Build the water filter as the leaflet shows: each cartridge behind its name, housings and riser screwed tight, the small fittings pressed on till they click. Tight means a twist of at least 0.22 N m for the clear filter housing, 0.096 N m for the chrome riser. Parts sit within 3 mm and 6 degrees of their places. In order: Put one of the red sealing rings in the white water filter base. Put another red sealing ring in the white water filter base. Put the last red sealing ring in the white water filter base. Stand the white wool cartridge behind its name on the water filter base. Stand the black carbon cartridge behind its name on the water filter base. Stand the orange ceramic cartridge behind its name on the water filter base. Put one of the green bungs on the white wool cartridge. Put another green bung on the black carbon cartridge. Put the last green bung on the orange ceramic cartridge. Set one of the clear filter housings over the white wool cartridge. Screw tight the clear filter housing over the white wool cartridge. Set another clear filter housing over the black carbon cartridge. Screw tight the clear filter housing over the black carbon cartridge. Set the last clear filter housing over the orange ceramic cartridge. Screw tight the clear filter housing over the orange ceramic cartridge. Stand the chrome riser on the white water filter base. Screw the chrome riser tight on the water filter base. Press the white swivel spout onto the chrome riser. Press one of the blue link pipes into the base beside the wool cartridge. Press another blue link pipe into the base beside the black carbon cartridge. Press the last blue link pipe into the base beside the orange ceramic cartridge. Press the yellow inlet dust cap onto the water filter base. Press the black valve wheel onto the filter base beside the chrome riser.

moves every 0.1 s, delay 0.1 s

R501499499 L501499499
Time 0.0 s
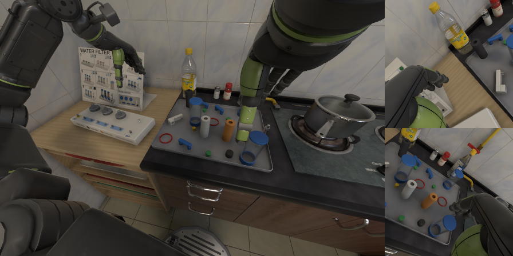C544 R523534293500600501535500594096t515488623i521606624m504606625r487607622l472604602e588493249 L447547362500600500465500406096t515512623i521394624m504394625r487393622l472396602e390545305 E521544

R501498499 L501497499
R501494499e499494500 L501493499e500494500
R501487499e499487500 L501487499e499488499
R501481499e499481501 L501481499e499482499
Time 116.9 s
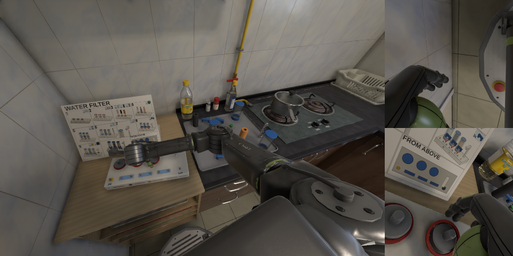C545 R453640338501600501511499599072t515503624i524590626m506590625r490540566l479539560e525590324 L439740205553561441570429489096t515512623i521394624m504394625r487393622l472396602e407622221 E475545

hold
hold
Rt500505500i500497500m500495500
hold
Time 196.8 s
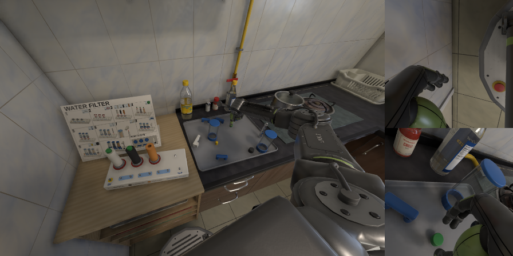C545 R567643407499600500547500588040t515519624i523574626m506574625r490540566l479539559e590571321 L438740204553561441570430489096t515512623i521394624m504394625r487393622l472396602e406622221 E475545

hold
R498505498500500499500
R498511498
R498513498e494503503
R499511499
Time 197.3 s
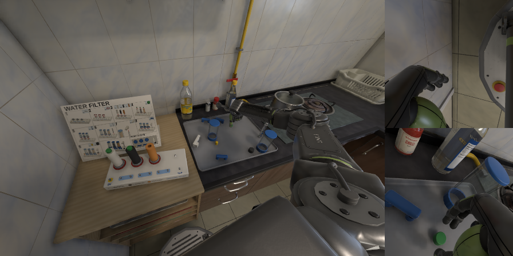C545 R567647407500600500547500588040t515519624i523574626m506574625r490540566l479539559e589572322 L438740204553561441570430489096t515512623i521394624m504394625r487393622l472396602e406622221 E475545

R500505499
R500501498
hold
hold
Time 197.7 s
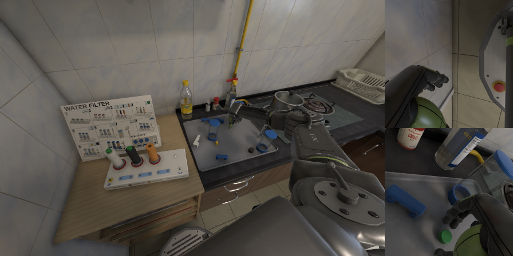C545 R567650407500600500547500588040t515519624i523574626m506574625r490540566l479539559e588573322 L438740204553561441570430489096t515512623i521394624m504394625r487393622l472396602e406622221 E475545

Rt500505500i500494500m500495500
hold
Rt500505500i500494500m500495500
Rt500504500i500494500m500495500
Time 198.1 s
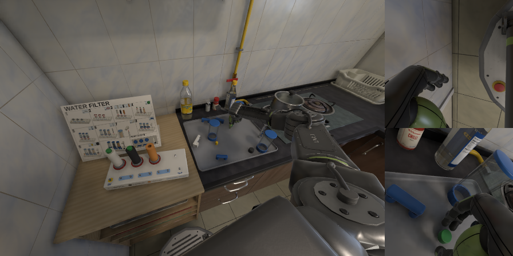C545 R567650407500600500547500588030t515524624i523568626m506569625r490540566l479539559e588573322 L438740204553561441570429489096t515512623i521394624m504394625r487393622l472396602e406622221 E475545

Rt500504500i500494500m500495500
Rt500504500i500494500m500495500
Rt500504500i500494500m500495500
Rt500504500i500494500m500495500
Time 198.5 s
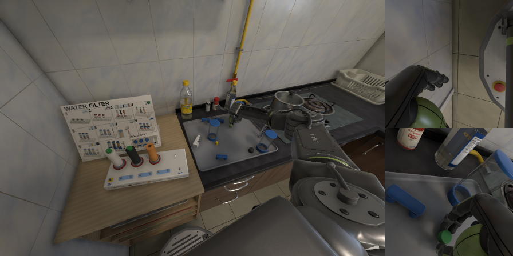C545 R567650407500600500547500588018t515529624i524561626m506563626r490540566l479539559e588573322 L438740204553561441570429489096t515512623i521394624m504394625r487393622l472396602e406622221 E475545

Rt500502500i500494500m500494500
Rt500503499i500497499m500498499
Rt500509497i499496498m500497498r500501499l500501499
Rt501515495i499495497m500496497r500500497l501500497
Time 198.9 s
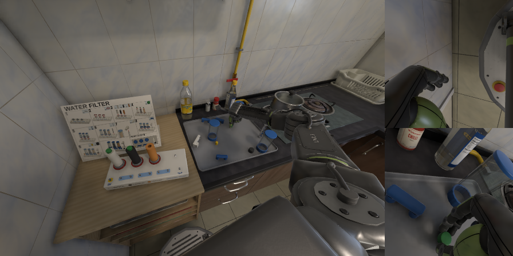C545 R567649407500600500547500588016t515528625i524557626m506560626r490540566l479539559e588573322 L438740204553561441570430489096t515512623i521394624m504394625r487393622l472396602e406622221 E475545

R499492499t501516495i499494497m499494497l501501497
R499481499t502514496i499493497m499493497r500500497
R499467499500498500500r500500497l500500498
R498456498499496500500m500492497r500500497l500500498
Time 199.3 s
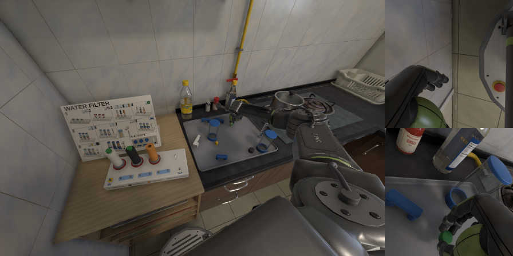C545 R567642407500600500546500589013t515531624i524557625m506561625r490540562l479540556e590570321 L438740204553561441570429489096t515512623i521394624m504394625r487393622l472396602e406622221 E475545

R494450495499494500500i498494499r500500497l500500498
R489448493500492500500
R484449490500491500500i498494498r500501497l500501498
R479451487500490500500e509483495
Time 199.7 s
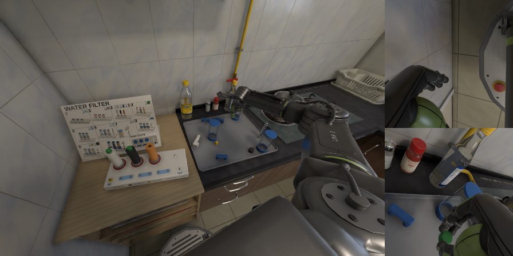C545 R563624405500600500537500593013t516531624i524557626m506561625r490540559l479540553e595564319 L438740204553561441570430489096t515512623i521394624m504394625r487393622l472396602e406622221 E475545

R473456483499489500500e506483497
R468461480499487500500r499501499l500501499e503487499
R463468477499487500500
R460475474500488501500
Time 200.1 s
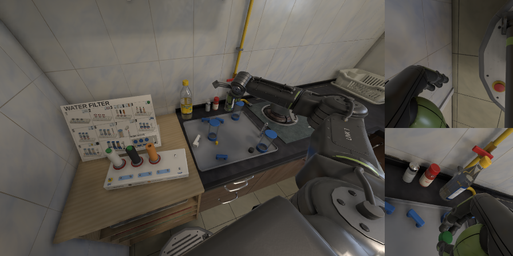C545 R549604396501600500518500598013t516531624i524557625m506561625r490542557l478541551e598557317 L438740205553561441570429489096t515512623i521394624m504394625r487393622l472396602e406621221 E475545

R456482472500488501500t501513497r500501499
R455487472499488500500
R454491471499488500500
R454495471500489500500
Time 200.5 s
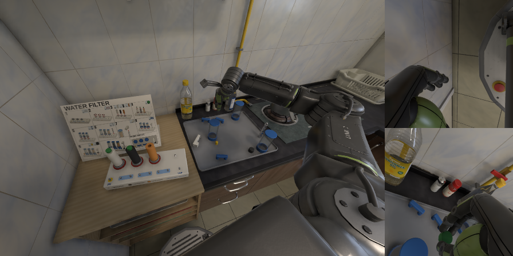C545 R530599385501600500501500600013t516531624i524557625m506561625r490542556l478542551e594556320 L438740204553561441570429489096t515512623i521394624m504394625r487393622l472396602e406621221 E475545

R454498470500490501500e484499511
R454499470499490501500e481499512
R454498470499490500500e477499514
R454499470500490500500e474501514
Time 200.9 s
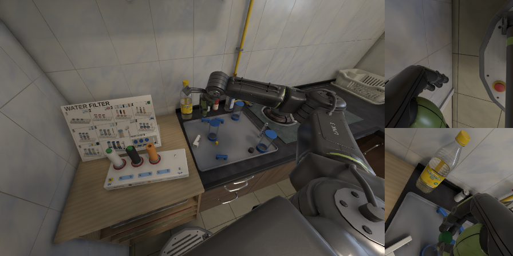C545 R510599373500600500485500599013t516531624i524557625m506561625r490542556l478542551e586557325 L438740204553561441570429489096t515512623i521394624m504394625r487393622l472396602e406622221 E475545

R454499471500490500500e472501514
R455499471500490500500e471501513
R455499470500490500500e466500513
R454499470500491501500e463498512
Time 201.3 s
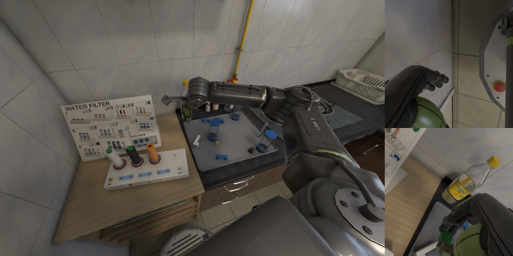C545 R491599361500600500471500596013t516531624i524557625m506561625r490542556l478542551e574557331 L439740204553561441570429489096t515512623i521394624m504394625r487393622l472396602e407622221 E475545

R455499470500491500500
R455498471500492500500t500514496r500501500
R455499471500492501500
R455502470500493501500
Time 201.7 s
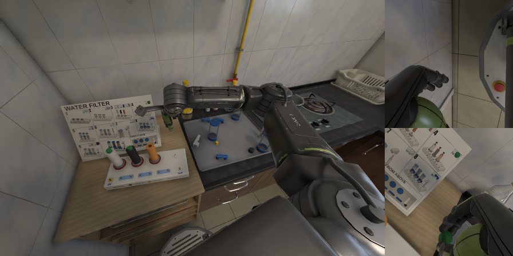C545 R471599349500600500459500591013t515531624i524557625m506561625r490543556l478542551e557557335 L439740204553561441570429489096t515512623i521394624m504394625r487393622l472396602e407622221 E475545

R457506471500493500500e458501502
R462512474500493500500
R471516481500493501500
R483519488500494501500
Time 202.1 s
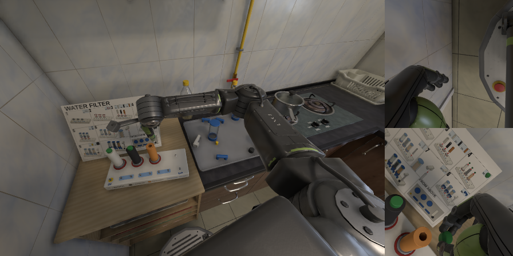C545 R455604338500600499450501587013t515531624i524557625m506561625r490543556l478542551e541559336 L439740205553561441570429489096t515512623i521394624m504394625r487393622l472396602e407622221 E475545

R494515494500496500500
R499507497
hold
hold
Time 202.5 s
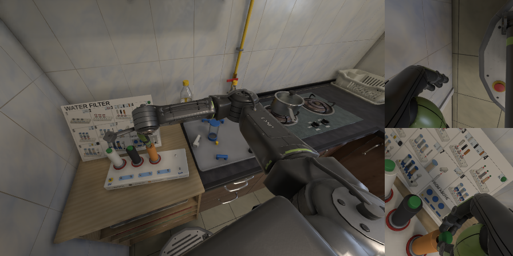C545 R452608337500600499447501585013t515531624i524557625m506561625r490543556l478542551e539562335 L439740204553561441570429489096t515512623i521394624m504394625r487393622l472396602e407622221 E475545

hold
hold
R502499500
R503499501
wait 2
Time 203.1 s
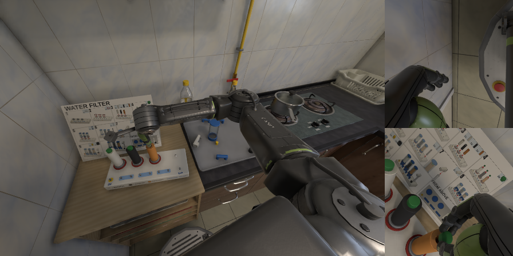C545 R453608337500600499447501585013t515531624i524557625m506561625r490543556l478542551e540562335 L439740204553561441570429489096t515512623i521394624m504394625r487393622l472396602e407622221 E475545

hold
R501500499501500500500
R501501499502500500500
R500502499502500501500
R500503499
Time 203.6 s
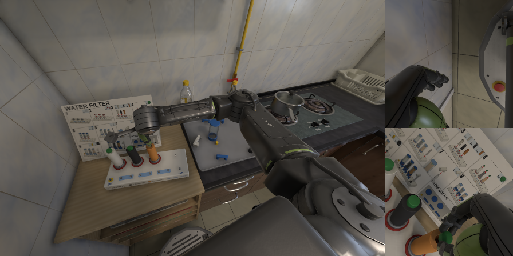C545 R453609337500600501447499585013t515531624i524557625m506561625r490543556l478542551e540562335 L439740204553561441570429489096t515512623i521394624m504394625r487393622l472396602e407622221 E475545

R501504500501500500500
R501505500
R501505499
R501505499
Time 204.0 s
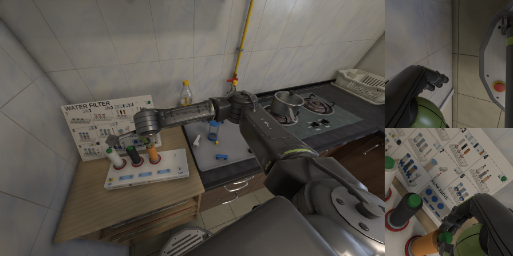C545 R452611338500600502447498585013t515531624i524557625m506561625r490543556l478542551e540563335 L439740204553561441570429489096t515512623i521394624m504394625r487393622l472396602e407622221 E475545

R501505499
R501505499
R501503499
R501499499
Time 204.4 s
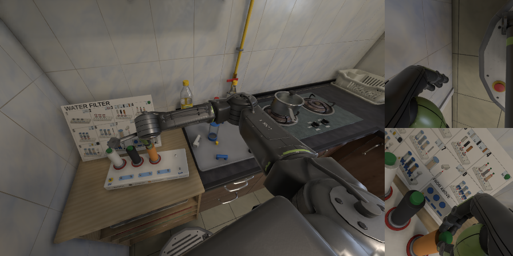C545 R452613338500600502447498585013t515531624i524557625m506561625r490543556l478542551e540565335 L439740204553561441570429489096t515512623i521394624m504394625r487393622l472396602e407622221 E475545

hold
hold
hold
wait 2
R501498499t501510497i499496499m500494497
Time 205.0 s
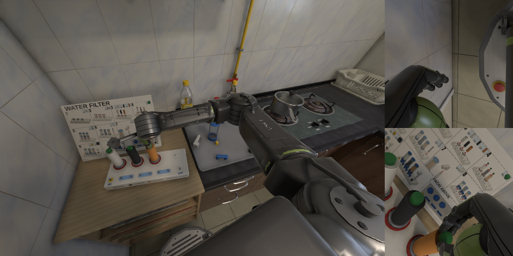C545 R452613337500600502447498585013t515531624i524557625m506561625r490543556l478542551e540564335 L439740204553561441570429489096t515512623i521394624m504394625r487393622l472396602e407622221 E475545

R501497499t500504499i500499500m500498499
Rt500499500i500501500m500501500
R501497500t500497500i500503500m500503500
R501495500t500495500i500505500m500505500
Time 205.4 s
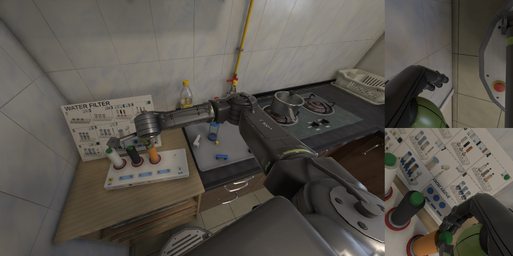C545 R452612337500600502447498585017t515529624i524559625m506563626r490543556l478542551e540564335 L439740204553561441570429489096t515512623i521394624m504394625r487393622l472396602e407622221 E475545

R501494500t500491500i500513500m500509500r500498503l500499501
Rt500495500i500510500m500507500r500499503l501498506
Rm500503500r500498506l500499504
Rr500499505l500499502
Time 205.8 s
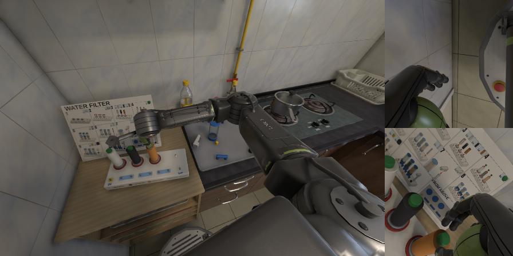C545 R452611338500600502447498585033t515522624i524570625m506571625r490542559l478540555e540564335 L439740204553561441570429489096t515512623i521394624m504394625r487393622l472396602e407622221 E475545

Rr500500504l500500502
R502498499t500495500i500506500m500505500r500500502
R503491499t500483500i500518500m500517500r500500502
R505483502t500481500i500519500m500519500l500500502
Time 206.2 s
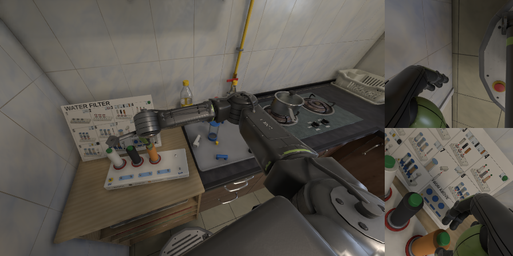C545 R453610337500600502447498585040t515519624i524574626m506574626r490541564l478540557e540564335 L439740204553561441570429489096t515512623i521394624m504394625r487393622l472396602e407622221 E475545

R514483507r500500502
R524488513l501500501
R535495519
R543500524l501499501e546499498
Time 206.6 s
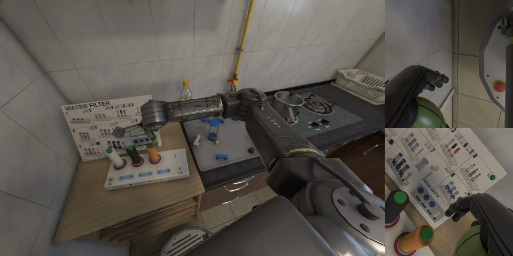C545 R462605343500600502447498585073t515503624i524591626m506591626r490541566l479540559e550561336 L439740205553561441570429489096t515512623i521394624m504394625r487393622l472396602e407622221 E475545

R547504526499500500500e551499495
R548506527e550501491
R547507527499500500500e549502488 Le498501500
R546506526e546500486
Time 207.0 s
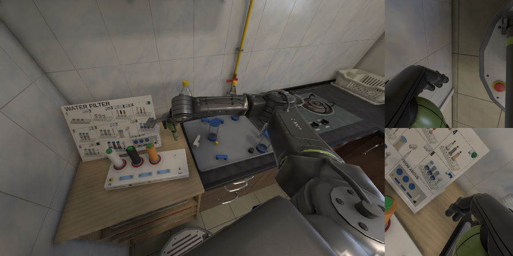C545 R481608354500600502447498585074t515502624i524591626m506591626r490541567l479539560e571561332 L439741204553561441570429489096t515512623i521394624m504394625r487393622l472396602e407622221 E475545

R547508526e542500484
R546507526e540500482
R546508526499500500500e537499481
R546507526e532499481
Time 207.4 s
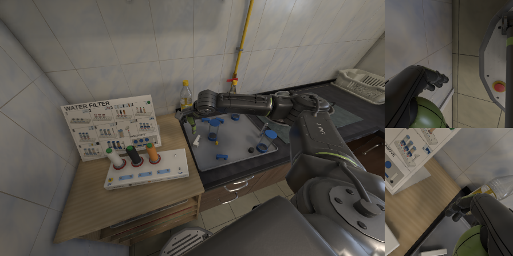C545 R501611365500600501447499585074t515502624i524591626m506591626r490541567l479539560e588561324 L438740205553561441570430489096t515512623i521394624m504394625r487393622l472396602e406622221 E475545

R547507526e529498481
R546507526
R543507524
R540506522
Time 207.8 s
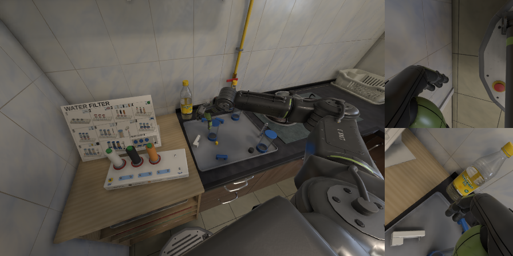C545 R521615377500600500447500585074t515502624i524591626m506591626r490541567l479539560e598560317 L438740204553561441570429489096t515512623i521394624m504394625r487393622l472396602e406622221 E475545

R532504517
R522502512
R511501506
hold
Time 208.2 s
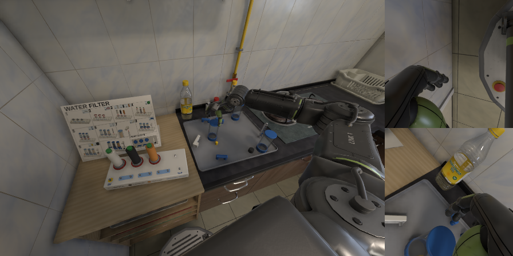C545 R531616383500600500447500585074t515502624i524591626m506591626r490541567l479539560e602560314 L438740204553561441570430489096t515512623i521394624m504394625r487393622l472396602e406622221 E475545

R500499499500500500500
hold
hold
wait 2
R499498498
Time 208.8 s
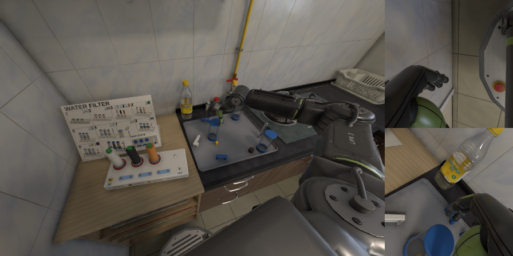C545 R531617383500600500447500585074t515502624i524591626m506591626r490541567l479539560e602560314 L438740204553561441570430489096t515512623i521394624m504394625r487393622l472396602e406622221 E475545

R498498497
hold
hold
R500499499
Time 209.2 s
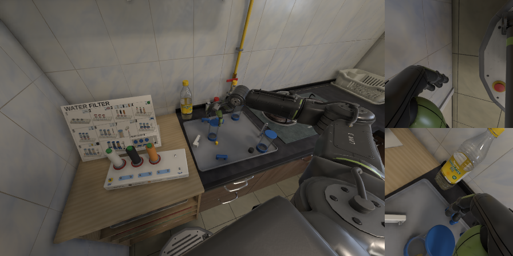C545 R531616382500600500447500585074t515502624i524591626m506591626r490541567l479539560e602560314 L438740204553561441570429489096t515512623i521394624m504394625r487393622l472396602e406622221 E475545

hold
R501502498
R503508497
R503513496
R501515497
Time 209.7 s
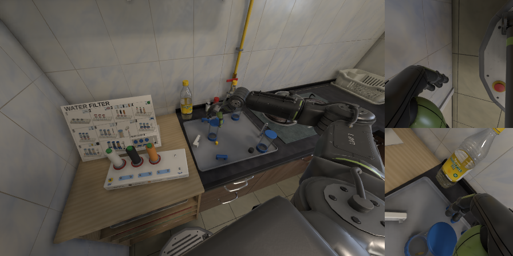C545 R532619382500600500447500585074t515502624i524591626m506591626r490541567l479539560e602561313 L438740204553561441570429489096t515512623i521394624m504394625r487393622l472396602e406622221 E475545

R500511498
hold
R500500499
hold
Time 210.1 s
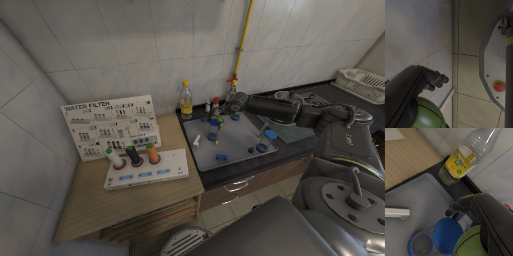C545 R532623382500600500447500585074t515502624i524591626m506591626r490541567l479539560e602562313 L438740204553561441570429489096t515512623i521394624m504394625r487393622l472396602e406622221 E475545

hold
Rt500505500i500496500m500495500
hold
Rt500505500i500496500m500495500
Rt500505500i500496500m500495500
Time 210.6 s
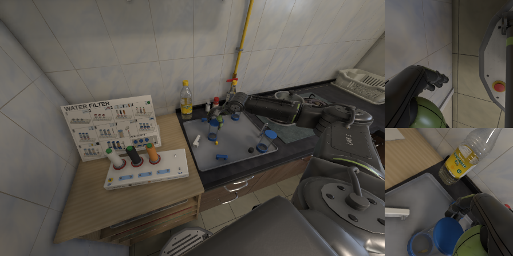C545 R532623382500600500447500585065t515507624i524587626m506586626r490541567l479539560e602562313 L438740204553561441570429489096t515512623i521394624m504394625r487393622l472396602e406622221 E475545

Rt500505500i500496500m500495500
Rt500505500i500495500m500495500
Rt500504500i500495500m500495500
Rt500504500i500495500m500495500
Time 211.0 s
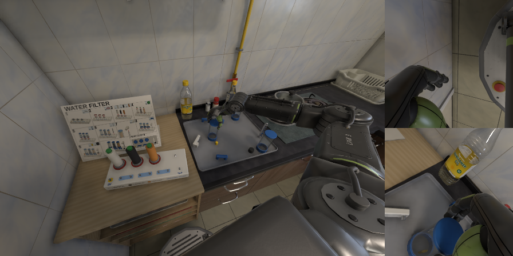C545 R532623382500600500447500585053t515512624i524581626m506580626r490541567l479539560e602562313 L438740204553561441570429489096t515512623i521394624m504394625r487393622l472396602e406622221 E475545

Rt500499500i500495500m501500500
Ri500498500
Rt501508500i500497500m500496499r500500499l500500499
Rt501517498i499494499m500491498r500500497l500500497
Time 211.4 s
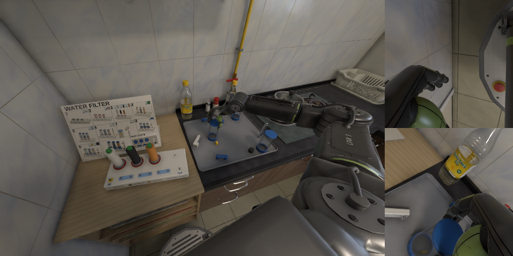C545 R532623382500600500447500585052t515512624i524578626m507579626r490541566l479539560e602562313 L438740204553561441570429489096t515512623i521394624m504394625r487393622l472396602e406622221 E475545

Rt502522496i499491498m499489497l501500497
Rt501521497r500500497
R499493499t501521496i499489498m500488497r500500497l501501497
R499484499i499489499r500500497
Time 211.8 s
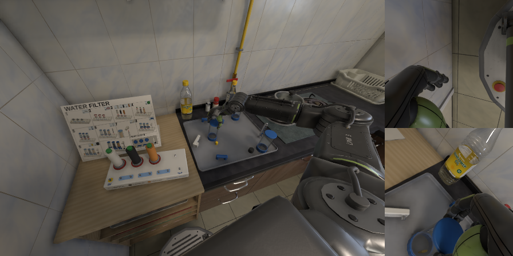C545 R532623382500600500447500585049t515514624i524578625m506578625r490540563l479539557e602562313 L438740204553561441570429489096t515512623i521394624m504394625r487393622l472396602e406622221 E475545

R496474498500498500500r500500497l500500498
R490467496500495500500r500500497l500500498
R484463494500493500500e496489505
R478459493500493500500r500501497l500501498
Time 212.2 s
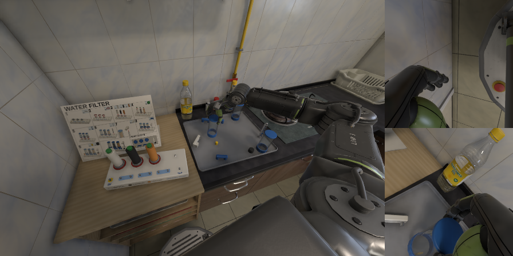C545 R528610380500600500442500581049t515514624i524578625m506578625r490540559l479540553e601559314 L438740204553561441570430489096t515512623i521394624m504394625r487393622l472396602e406622221 E475545

R475458492500494500500
R473459490500494500500
R473462490500495500500r499501499l500501499
R475464491500495500500
